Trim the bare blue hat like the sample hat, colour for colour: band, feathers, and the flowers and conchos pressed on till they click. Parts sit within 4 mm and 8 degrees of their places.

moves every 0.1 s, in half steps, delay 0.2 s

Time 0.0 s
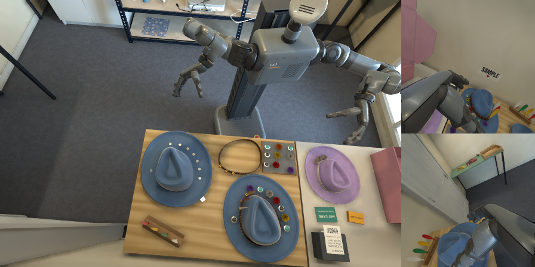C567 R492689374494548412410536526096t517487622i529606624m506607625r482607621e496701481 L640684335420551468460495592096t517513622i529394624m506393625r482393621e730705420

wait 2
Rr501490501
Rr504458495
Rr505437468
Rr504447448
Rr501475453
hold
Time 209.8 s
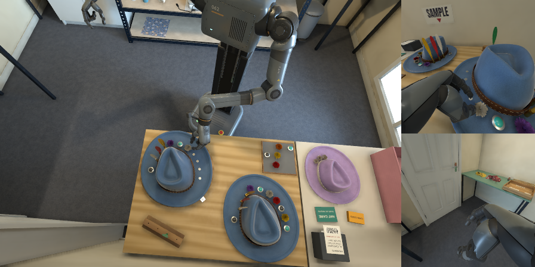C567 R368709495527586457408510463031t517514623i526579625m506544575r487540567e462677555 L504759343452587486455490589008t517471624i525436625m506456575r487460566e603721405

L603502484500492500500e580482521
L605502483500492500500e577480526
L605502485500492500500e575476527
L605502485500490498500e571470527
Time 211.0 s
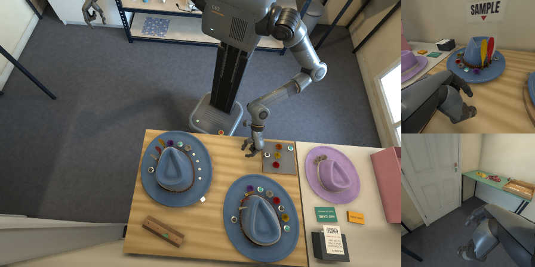C567 R368709495527586457408510463031t517514623i526579625m506544575r487540567e462677555 L569760334455586477440490579013t517474624i525433625m506456575r487460566e645703422

L585510486500492500500e527470523
L587510485500494498500e523470522
L587512487500494498500e521472520
L585512486500492500500e518474519
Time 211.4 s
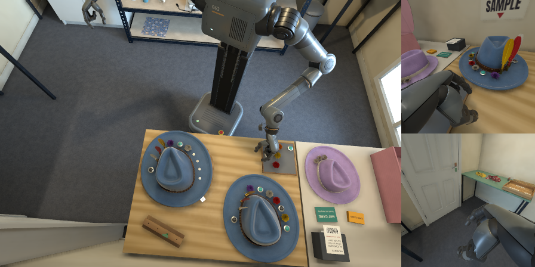C567 R368709495527586457408510463031t517514623i526579625m506544575r487540567e462677555 L591762330457587474435490575024t517482624i526426625m506456575r487460566e653694428

L583510486500492500500e516478515
L581508487500492500500e513480514
L565508490e508486509
L543506493500496498500e505492505
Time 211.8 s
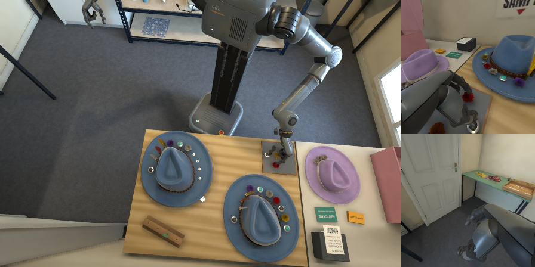C567 R368709495526586457408510463031t517514623i526579625m506544575r487540567e462677555 L607764327458587472432490572024t517482624i526426625m506456575r487460566e656690431

L522502495
hold
L500500500500500500500
hold
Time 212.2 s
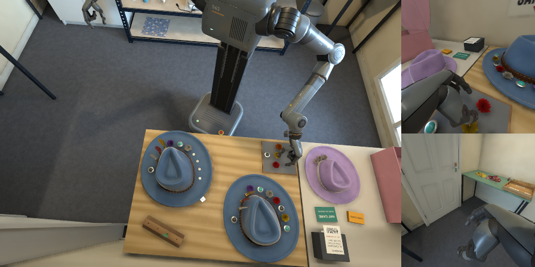C567 R368709495526586457408510463031t517514623i526579625m506544575r487540567e462677555 L618765326460587471429490570024t517482624i526426625m506456575r487460566e657688432

L498502498
L484510491
L468520484
L470524484
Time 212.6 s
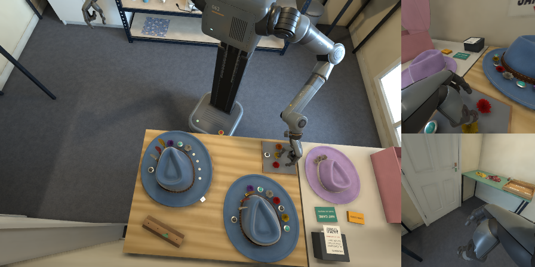C567 R368709495526586457408510463031t517514623i526579625m506544575r487540567e462677555 L617766325460587471429490570024t517482624i526426625m506456575r487460566e657689431

L479526488
L488526492500500502500
L493524495
L498516498
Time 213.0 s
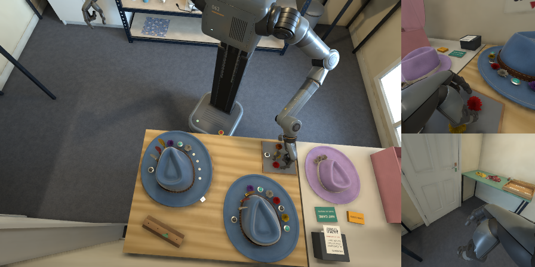C567 R368709495526586457408510463031t517514623i526579625m506544575r487540567e462677555 L612770322460587471429490570024t517482624i526426625m506456575r487460566e653694429

hold
hold
Lt500495500i500502500
Lt500493500i499504500
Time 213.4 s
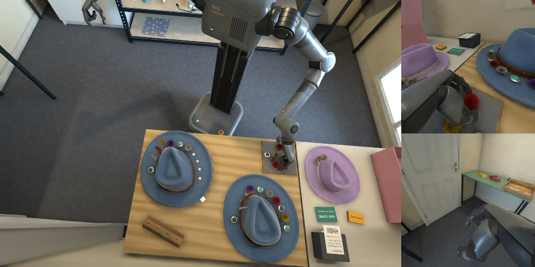C567 R368709495526586457408510463031t517514623i526579625m506544575r487540567e462677555 L611774322459586471429490570024t517482624i526426625m506456575r487460566e651697428

hold
Lt500495500i499504500
Lt500495500i500505500
hold
Lt500498499i500502499
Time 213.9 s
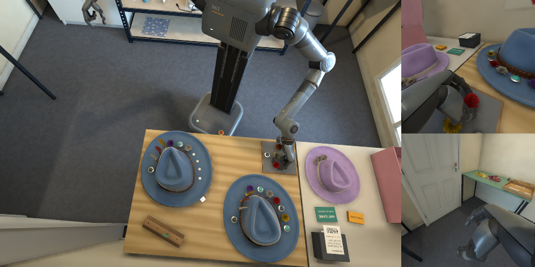C567 R368709495526586457408510463031t517514623i526579625m506544575r487540567e462677555 L611774322459586471429490570016t517475624i526429625m506456575r487460566e652697428

Lt501496499i500504499m500500497r500500498
Lr500500497
Lt500495499m500500497
Lt500494499i500505499m500500497r500500497
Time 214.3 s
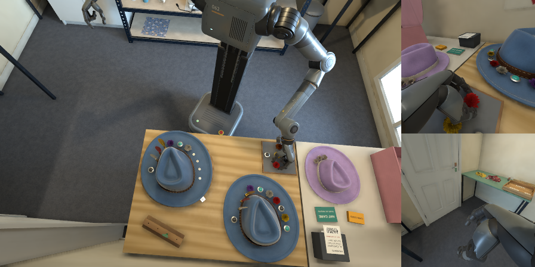C567 R368709495526586457408510463031t517514623i526579625m506544575r487540567e462677555 L611774322459586471429490570015t517475624i526430625m506456573r487460565e652697428

Lm500500497
Lm500500497r500499498
L500498500r500499498
L500478500e510482498
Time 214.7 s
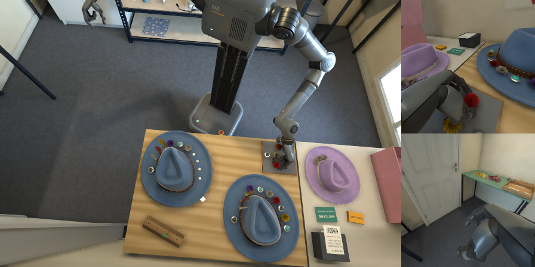C567 R368709495526586457408510463031t517514623i526579625m506544575r487540567e462677555 L611774322459586471429490570015t517474624i526430625m506456570r487460562e652697428

L498456498e518470496
L484448499500502500500e517470492
L466452501500506500500e512476489
L437466503500512500500e500492482
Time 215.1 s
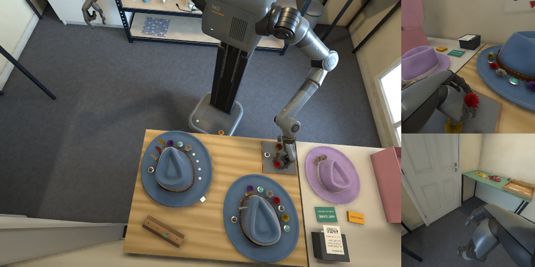C567 R368709495526586457408510463031t517514623i526579625m506544575r487540567e462677555 L611769322459586471429490570014t516474624i526430625m506456568r487459560e653693428

L413482505500516500500e487512476
L400492503500516500500e479524470
L397494504500518500500e474526467
L399494506500518500500e470528468
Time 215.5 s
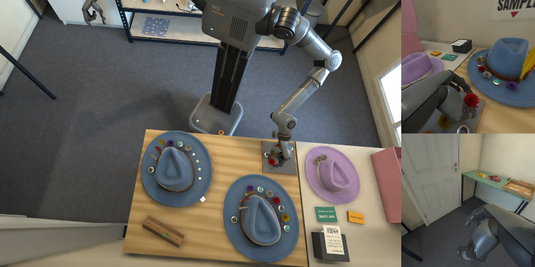C567 R368709495526586457408510463031t517514623i526579625m506544575r487540567e462677555 L595761323456587475436490576014t516474624i526430625m506456568r487459560e652693423

L399494507500518500500e468528466
L397494508500518500500e464528465
L397494508500518502500e462528465
L400496509500518502500e460526466
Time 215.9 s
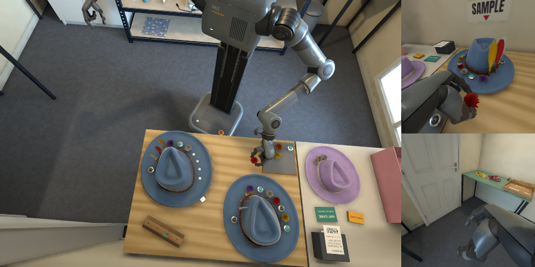C567 R368709495526586457408510463031t517514623i526579625m506544575r487540567e462677555 L572760324454587481447490584014t516474624i526430625m506456568r487459560e645700415

L400498511500520500500e456526467
L399496514500520500500t502496499i500504499r500500501e452526467
L399498516500520502500e450524468
L399500518500522500500e449522470
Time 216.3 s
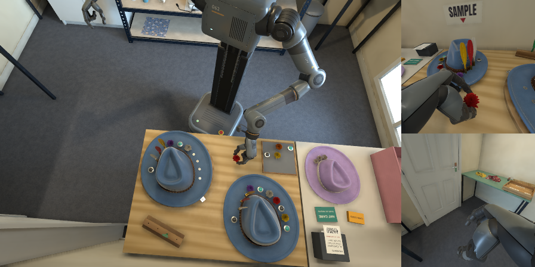C567 R368709495526586457408510463031t517514623i526579625m506544575r487540567e462677555 L553759326452587487458490590014t516474624i526430625m506456568r487459560e638704409

L400500520500522500500e447520471
L402500519500520502500e445516471
L404502519500520502500
L419512515500518500500
